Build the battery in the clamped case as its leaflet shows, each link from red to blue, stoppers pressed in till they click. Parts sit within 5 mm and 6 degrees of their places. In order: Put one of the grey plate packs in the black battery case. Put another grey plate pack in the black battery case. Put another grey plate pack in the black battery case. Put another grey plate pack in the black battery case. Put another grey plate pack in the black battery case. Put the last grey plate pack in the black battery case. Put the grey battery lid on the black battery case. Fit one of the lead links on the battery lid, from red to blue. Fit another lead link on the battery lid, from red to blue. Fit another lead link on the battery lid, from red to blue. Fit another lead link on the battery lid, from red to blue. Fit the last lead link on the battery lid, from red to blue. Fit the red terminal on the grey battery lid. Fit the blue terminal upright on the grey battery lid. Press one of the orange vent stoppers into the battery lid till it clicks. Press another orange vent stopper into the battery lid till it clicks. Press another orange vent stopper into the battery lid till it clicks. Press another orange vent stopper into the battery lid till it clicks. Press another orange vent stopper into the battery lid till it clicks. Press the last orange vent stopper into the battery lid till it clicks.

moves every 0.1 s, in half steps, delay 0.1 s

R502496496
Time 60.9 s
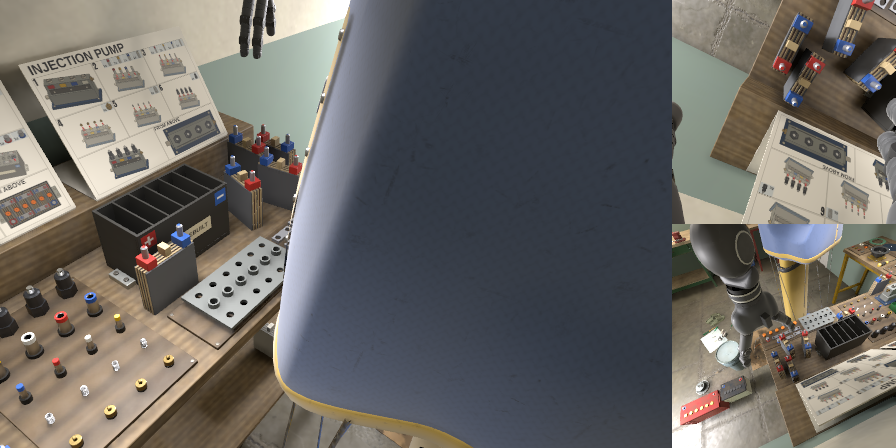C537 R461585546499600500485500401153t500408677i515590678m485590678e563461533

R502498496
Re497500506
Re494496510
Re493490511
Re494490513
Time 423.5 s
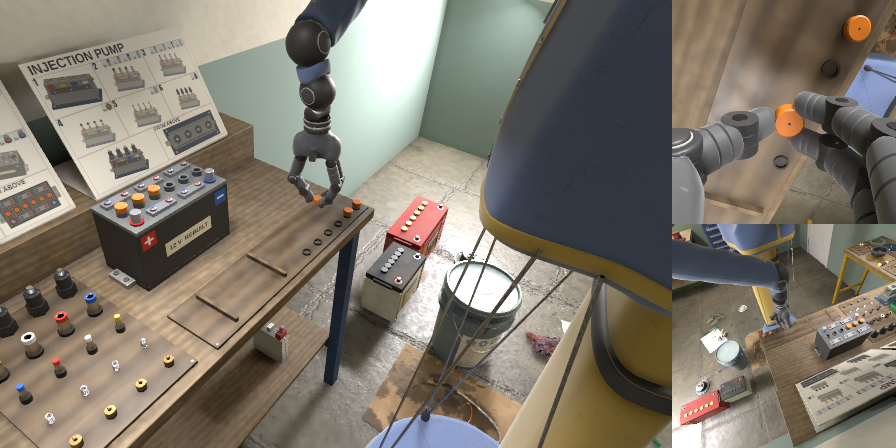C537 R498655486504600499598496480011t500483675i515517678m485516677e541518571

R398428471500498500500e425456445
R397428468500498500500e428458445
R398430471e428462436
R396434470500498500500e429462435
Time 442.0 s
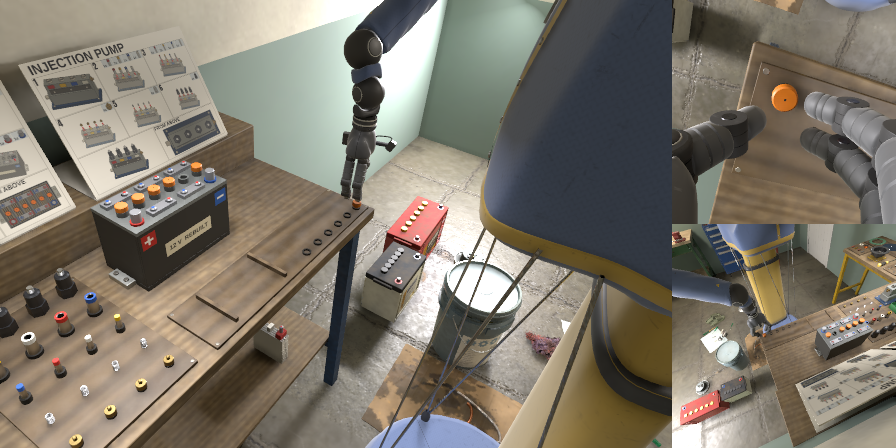C537 R527666512499600496469495405028t500475677i515525678m485524678e589528590

R513536498
R508534500
R504524501
R503512500
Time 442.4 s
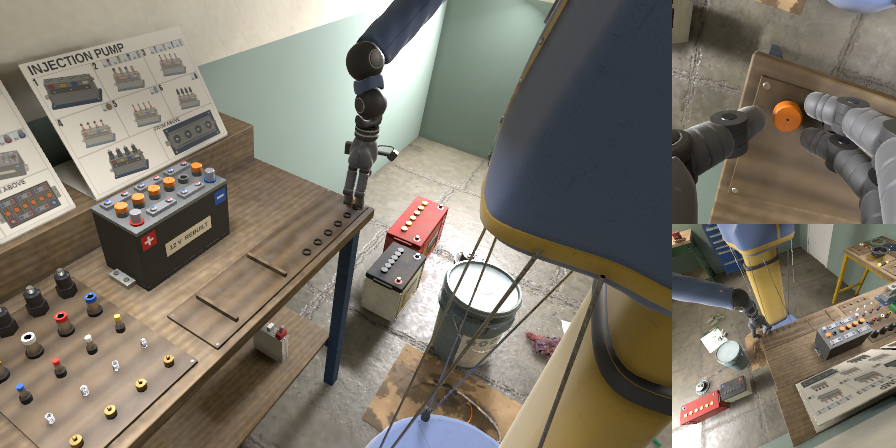C537 R528673511499600496470496405028t500475677i515525678m485524678e589532589

hold
hold
Rt500504500i500495500m500496500
Rt500505500m500495500
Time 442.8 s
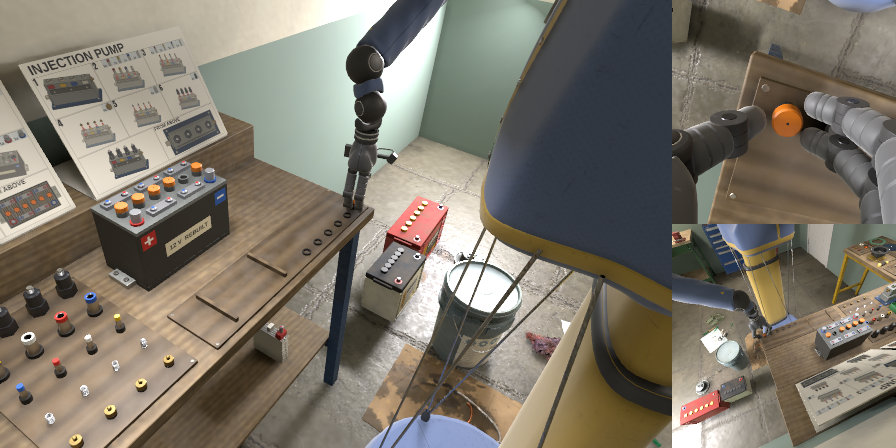C537 R528674511499600496470496405028t500475677i515525678m485524678e589532589

Rt500505500i500495500m500495500
Rt500505500i500495500m500495500
Rt500505500i500495500m500495500
Rt500501500i500498500m500495500
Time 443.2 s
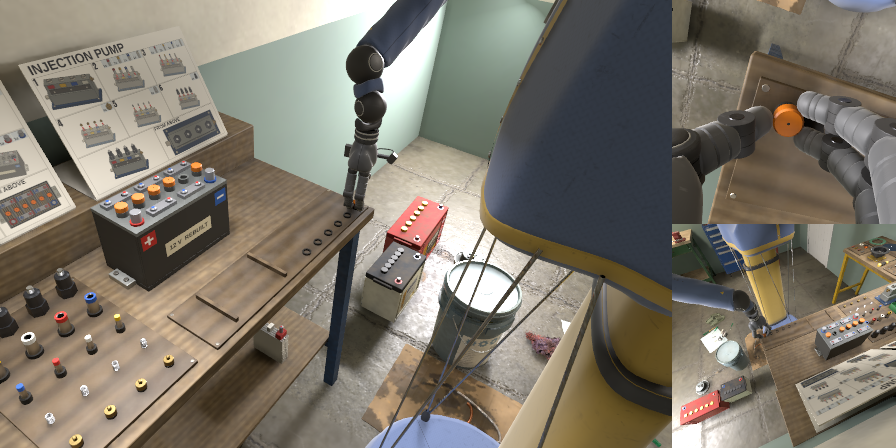C537 R528674511498600496470496405016t500480677i515519678m485519678e589532589

Rt500502499i500498499m500498499
R504502501t500507497i500494498m500496498
Rt500511496i500492497m500494497
Rt500509497i500494498m500495498
Ri500493497m500494498
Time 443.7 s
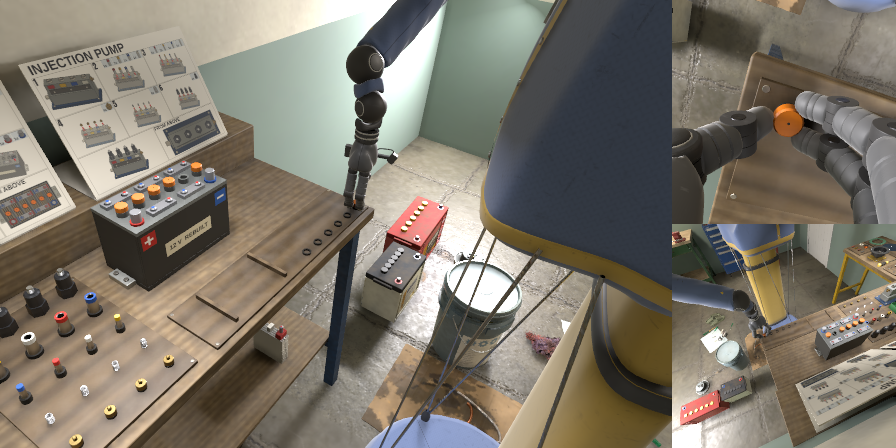C537 R529674511498600496470496405013t500482676i515518678m485517678e589532589

Rt500508497
hold
Rt500509497
Ri500492498
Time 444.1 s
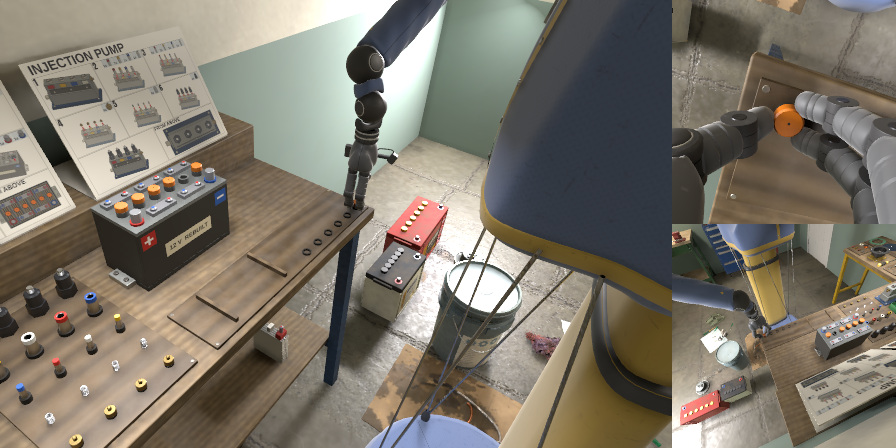C537 R529674511498600496470496405013t500482676i515518678m485517678e589532589

R501500501t500511496i500490497m500492497
R501492501t500518492i500485494m500487495e482490499
R499480499t500520491i500483493m500485494
R483460492500494500500t500520491i500483493m500484494
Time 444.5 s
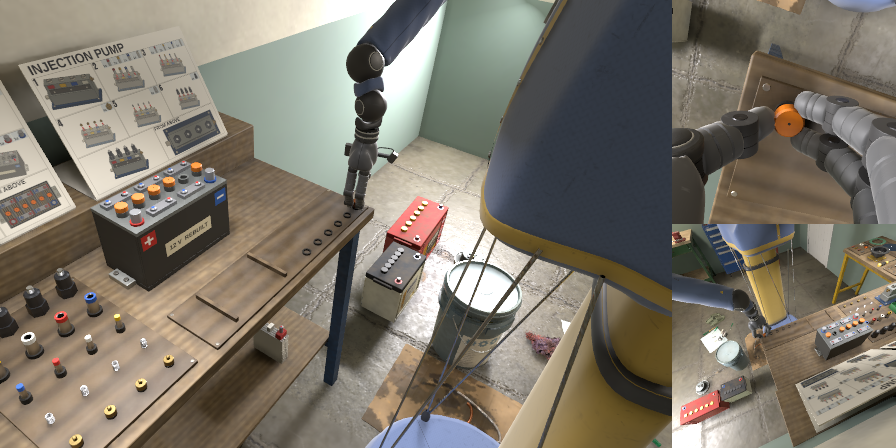C537 R528673511498600496470496405012t500483676i515517678m485516678e589532589

R460442484500486500500t500521491i500483493
R426434473500478500500t500522489i500481492m500483493
R402436464499472499500e381462469
R386438457499468499500
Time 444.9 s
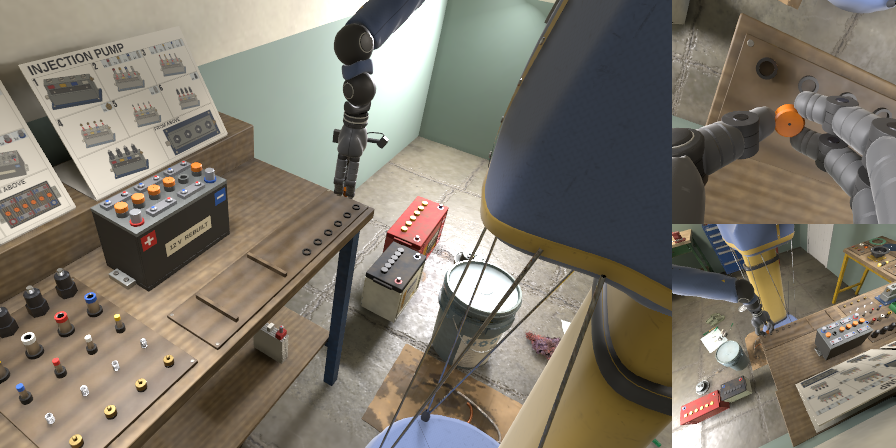C537 R517661507498600496481496402011t500483676i515517678m485516678e582526588

R384438456500466500500
R384438456500466500500
R386438457500466500500e377458443
R386438457500466500500
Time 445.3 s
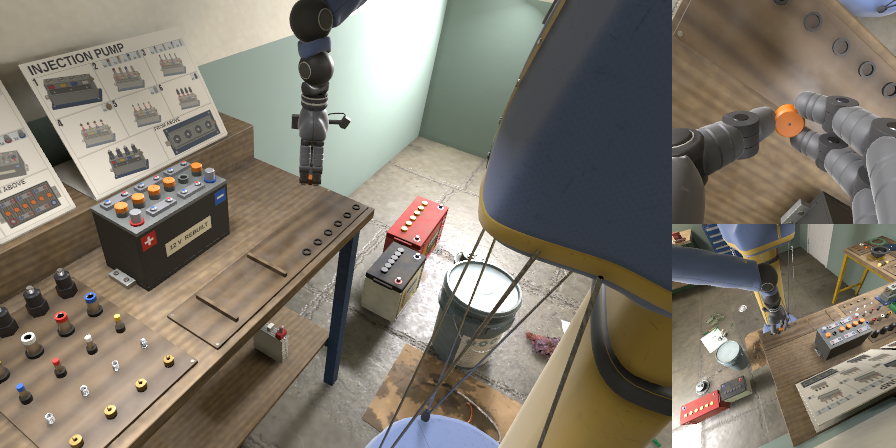C537 R493648498500600496505496400011t500484676i515517678m485516678e559518581

R384440456500466500500
R384438456500466500500
R384440456499466501500e397458426
R386444457500466503500
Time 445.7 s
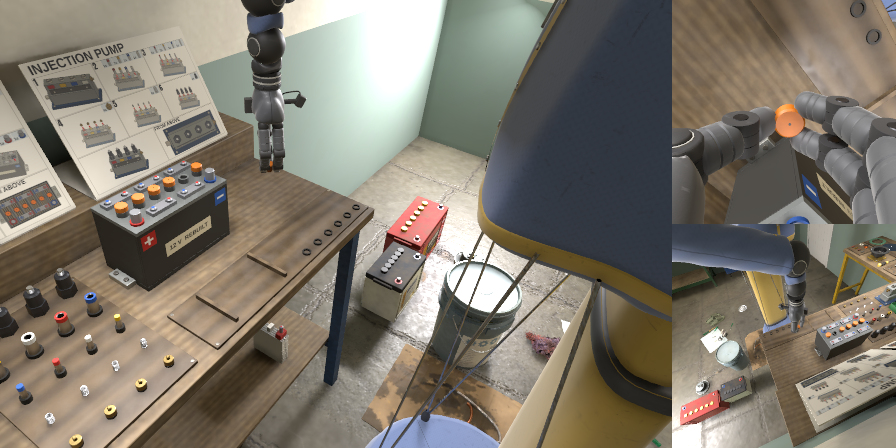C537 R469635488502600496530495405011t500484676i515517678m485516678e538509569

R386446457500466503500
R389462457501466501500
R389476457501466501500
R394506460500468500500e406504399
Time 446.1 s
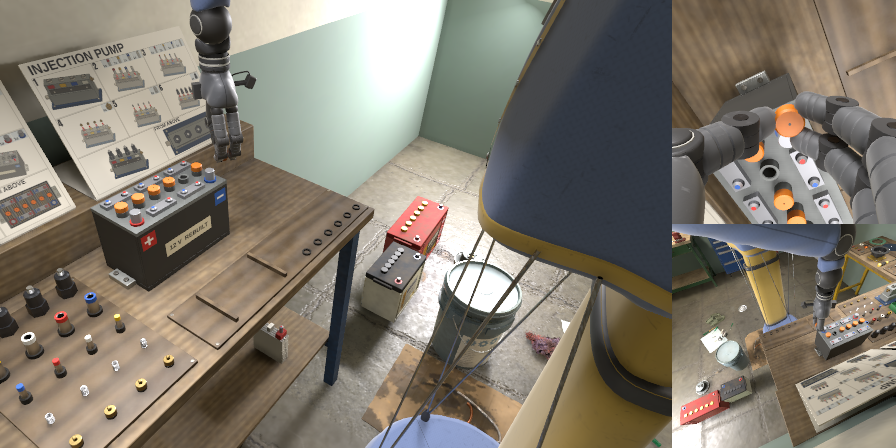C537 R444625479503600497552496415011t500484676i515517678m485516678e521501555

R407530464499472501500e417518404
R437538476500480503500
R467530488502490504500
R490514499
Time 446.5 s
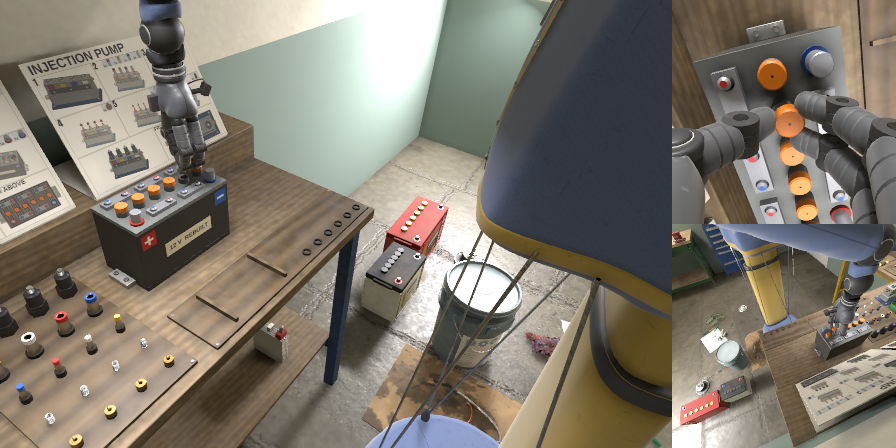C537 R427631472504600497567495426011t500484676i515517678m485516678e506502539

hold
R506502503499500501500
hold
hold
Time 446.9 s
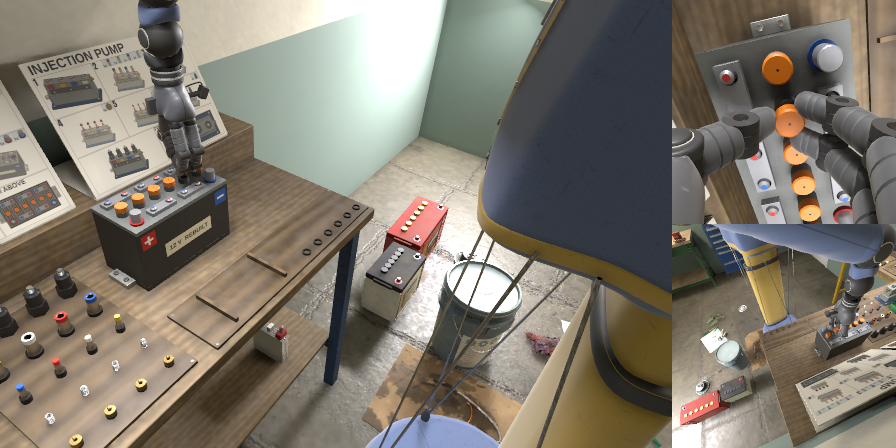C537 R426631472503600497567496426011t500484676i515517678m485516678e505503538

R501504501
R501508501
R503514503
R504516501501500499500
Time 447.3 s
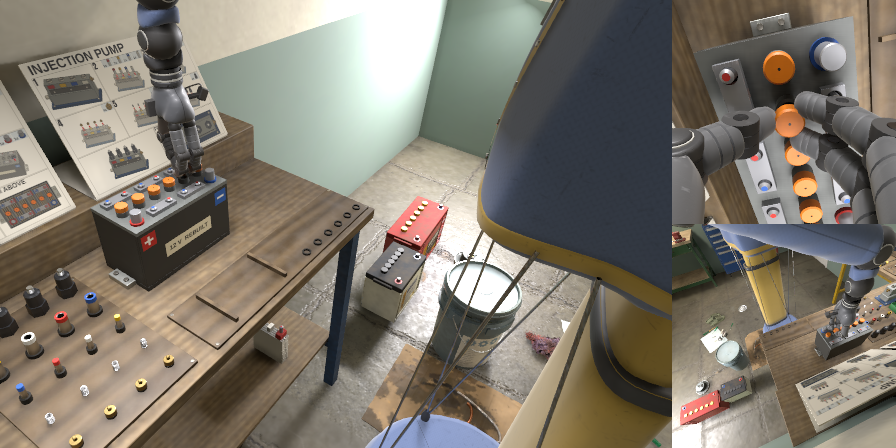C537 R426633472503600497567496426011t500484676i515517678m485516678e505503537

R504516501
R503512500
hold
hold
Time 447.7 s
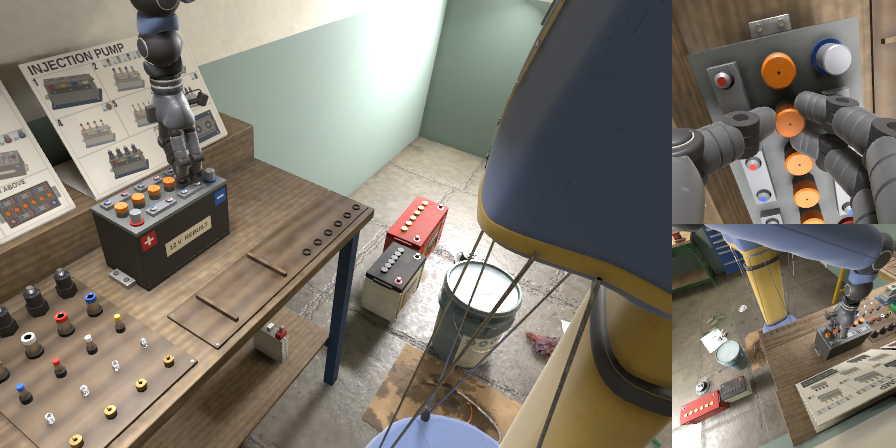C537 R426636472504600497567495426011t500484676i515517678m485516678e504505536

hold
R504504501t500525488i500477490m500479491
R504508501t500528486i500475489m500477490
R504512501t500529485i500474488m500476489
R504514501
hold
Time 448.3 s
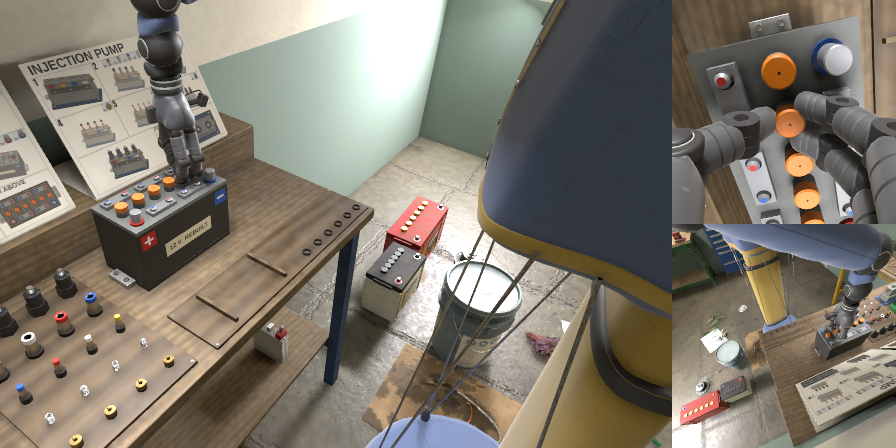C537 R426636472504600497567495426010t500484676i515517678m485516677e504506536

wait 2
R504510501t500515493i500487495m500488495
R504506501t500499500i500499500m500499500
R504504501t500499500i500501500m500501500
R503500500t500498500i500502500m500502500
Rt500497500i500503500m500503500
R504498498
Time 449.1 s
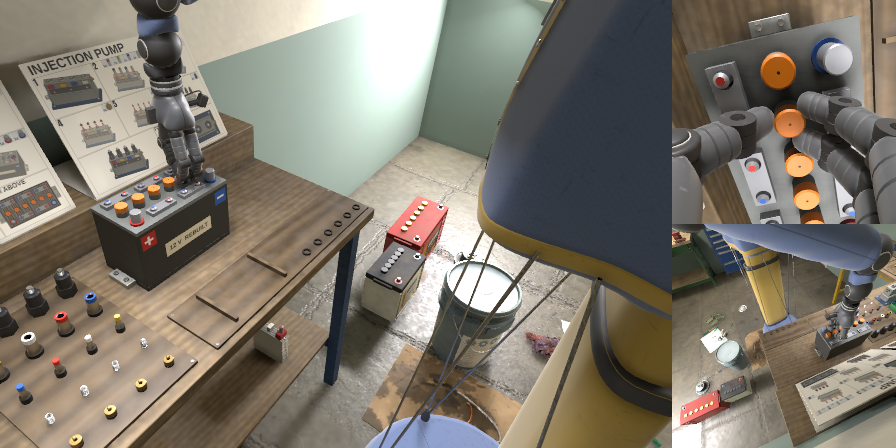C537 R426636472504600497567495426016t500481676i515520678m485518678e504506536

R506492500i500502500m500502500
R506480500
R506456500t500499500m500501500
R510434498t500495500i500503500m500505500
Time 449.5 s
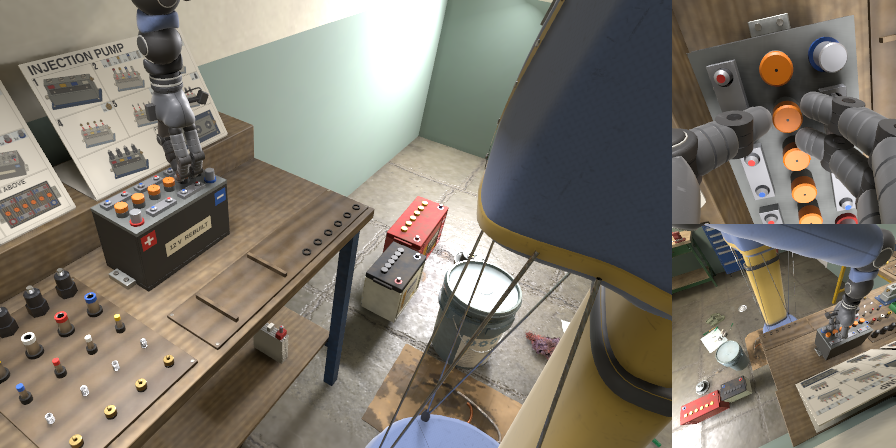C537 R426633471503600497567496426020t500479676i515522678m485521678e505505537

R524430492t500486501i500512500m500513501e496460490
R541440484501500501500t500479501i500520500m500521501
R557452475t500474500i500525500m500525500
R569460469501500501500t500473500i500527500m500527500
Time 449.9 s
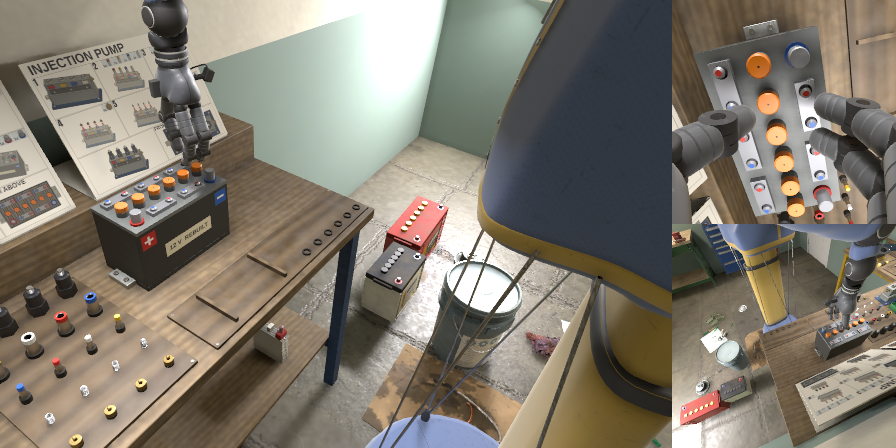C537 R432620469502600498567497426052t500462677i515536678m485536679e507496539

R571462466t500473500i500527500m500527500e500472494
R571462463501498501500t500475500i500527500m500527500e497448486
R570462465t500476500i500523500m500523500e494448480
R570464467501500501500t500479500i500520500m500521500e495466485
